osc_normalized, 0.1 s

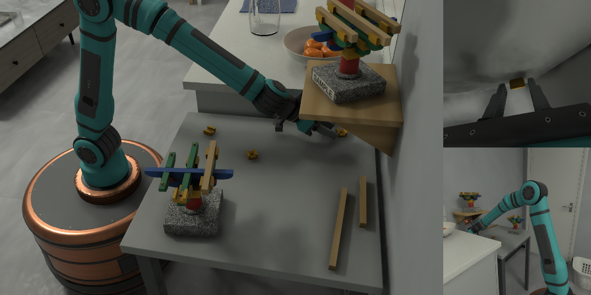R 894 -107 22, 81 12 -57, -15 99 0, 39. Base. Camera 762 -1138 805, -15 76 -64, 99 14 -7

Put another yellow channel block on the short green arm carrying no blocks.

[0.007, -0.001, -0.002, 0.000, 0.000, 0.000, 0.29, 0.000, 0.000, 0.000]
